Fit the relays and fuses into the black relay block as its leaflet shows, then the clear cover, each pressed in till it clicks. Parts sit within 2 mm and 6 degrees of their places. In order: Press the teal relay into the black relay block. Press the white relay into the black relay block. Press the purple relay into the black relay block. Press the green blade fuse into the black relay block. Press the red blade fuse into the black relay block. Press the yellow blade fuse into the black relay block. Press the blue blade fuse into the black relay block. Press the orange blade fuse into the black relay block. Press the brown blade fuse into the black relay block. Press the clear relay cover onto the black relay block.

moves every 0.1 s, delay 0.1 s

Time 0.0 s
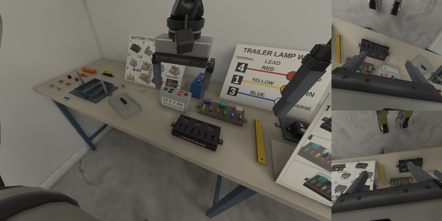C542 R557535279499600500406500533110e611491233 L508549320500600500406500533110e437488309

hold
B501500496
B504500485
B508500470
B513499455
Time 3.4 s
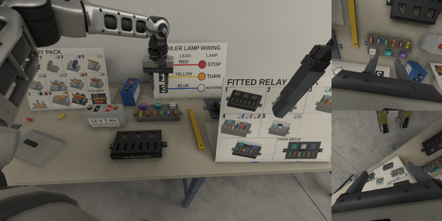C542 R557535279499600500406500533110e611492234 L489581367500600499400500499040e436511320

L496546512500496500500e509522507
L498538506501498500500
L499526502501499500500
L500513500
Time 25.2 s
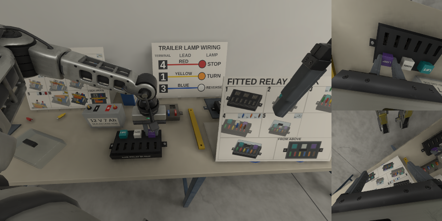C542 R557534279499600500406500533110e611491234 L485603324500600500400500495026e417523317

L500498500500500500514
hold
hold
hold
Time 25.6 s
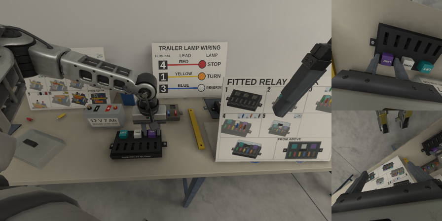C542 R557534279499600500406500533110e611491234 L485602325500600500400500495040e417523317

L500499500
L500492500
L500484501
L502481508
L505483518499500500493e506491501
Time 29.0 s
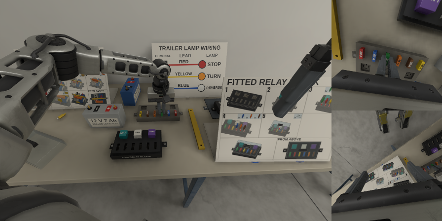C542 R557535279499600500406500533110e611492234 L493600357500600500400500495007e433526323

L490464488
L479473476
L470486465
L464496459
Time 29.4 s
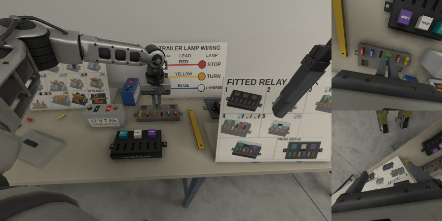C542 R557535279499600500406500533110e611492234 L485591348500600500400500495007e421520318

L463499457
L463501456
L463501456e458504472
L462501457500500500500e458505467
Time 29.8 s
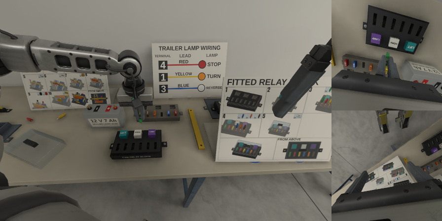C542 R557535279499600500406500533110e611492234 L470590329500600500400500495007e402521307

L463501458e460512464
L467505461
L472510467
L483517480
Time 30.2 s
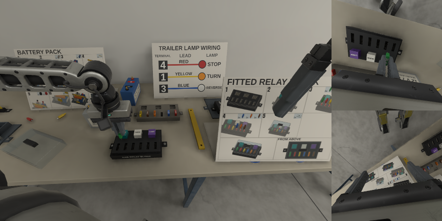C542 R557534279499600500406500533110e611492234 L456592312501600501400501495007e387527292

L493520492
L498514498
hold
hold
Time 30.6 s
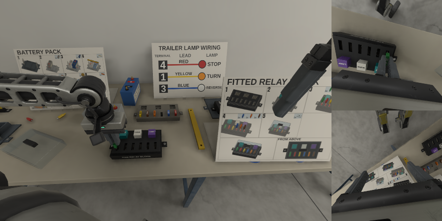C542 R557534279499600500406500533110e611491234 L454598310500600500400500495007e386529290

hold
L501504501
L501508501
L500508500
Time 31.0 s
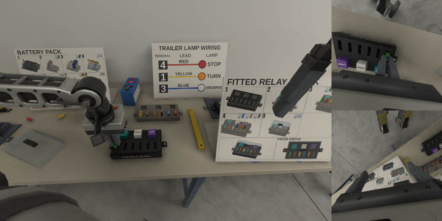C542 R557535279499600500406500533110e611491234 L454600310500600500400500495007e386529291

L500507500
L500507500
L500507500
L500513500
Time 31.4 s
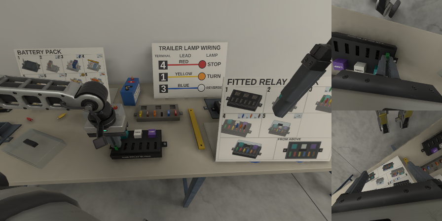C542 R557534280499600500406500533110e611492234 L454602310500600500400500495007e386530292

L500520500
L500518500
hold
L500507499
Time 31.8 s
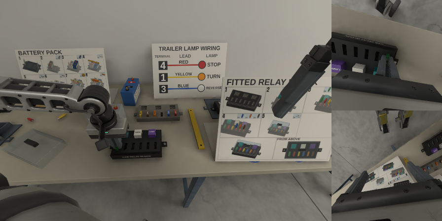C542 R557535280499600500406499533110e611492234 L454604311500600501400500495007e387530293

L500500499
L500498499
hold
hold
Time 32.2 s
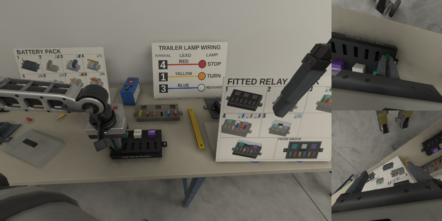C542 R557534279499600500406500533110e611491233 L454603310500600501400500495007e386530291

hold
L500498500499499500512
hold
L500499500500500500500
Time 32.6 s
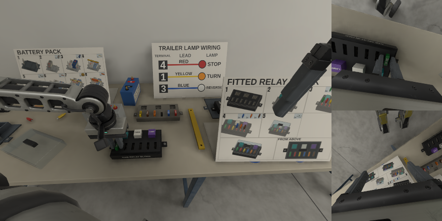C542 R557534279499600500406500533110e611491234 L454603310500600500400500494019e386530292

hold
L500499500
L500490500
L502481501
L510479508
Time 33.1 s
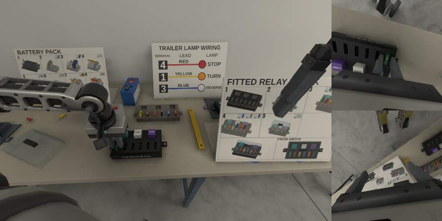C542 R557534279499600500406500533110e611491234 L454600310500600500400500494019e386530291

L519483516
L530491525
L538497531
L541500534
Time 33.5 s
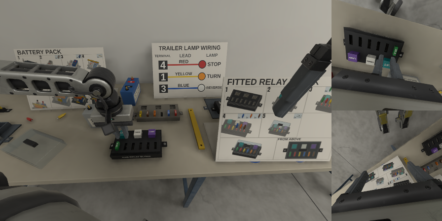C542 R557534279500600500406500533110e611491234 L464594318500600500400500494019e397524304

L541500535500500500500
L541500534
L541500534
L541500535e545497520
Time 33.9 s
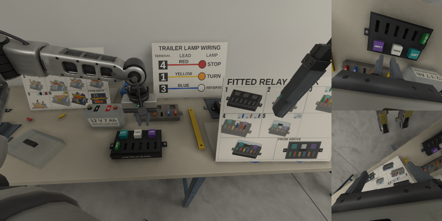C542 R557534279500600500406500533110e611491234 L481594333500600500400500494019e416523316

L541501535e546499517
L541500535e547502514
L540501534
L536503531
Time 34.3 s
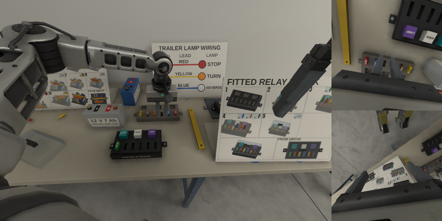C542 R557535279500600500406500533110e611492234 L499594348500600499400500494019e436524323

L531507527
L519513518
L508518508
L501513503
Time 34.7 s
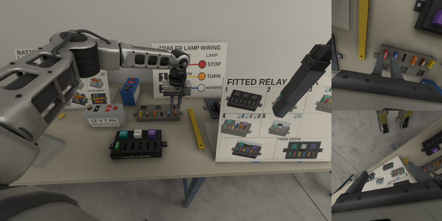C542 R557535279499600500406500533110e611492234 L510598358500600499400500494019e449528324

hold
hold
hold
hold
L499506500
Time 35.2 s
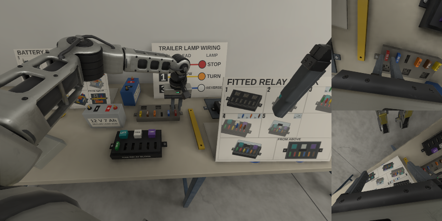C542 R557535279499600500406500533110e611492234 L510601358500600500400500494019e449529324

L499511499500501500500
L499513499
L500511500
L501507500
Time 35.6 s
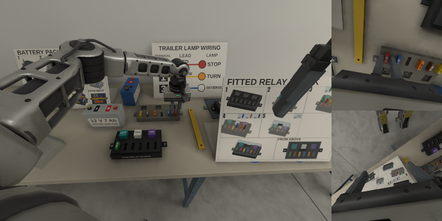C542 R557535279499600500406500533110e611492234 L510605358500600500400500495019e449531324

L500504500
hold
hold
L500500500500500500481
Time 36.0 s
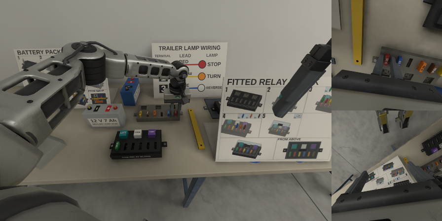C542 R557535279499600500406500533110e611492234 L510607358500600500400500495019e449532324

hold
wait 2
L500498500
L500490500
L500479500
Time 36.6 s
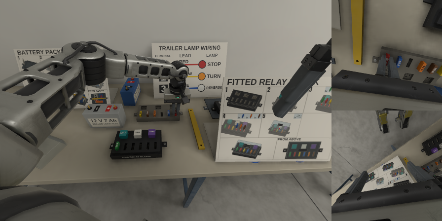C542 R557535279499600500406500533110e611492233 L510605358500600500400500495007e449531324

L497469497
L491464492
L480472481e472480497
L469484471e460482494
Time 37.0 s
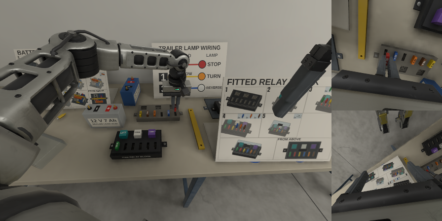C542 R557535279499600500406500533110e611492234 L507593356500600500400500495007e441523323

L463494465
L461499463
L460500463
L459501463
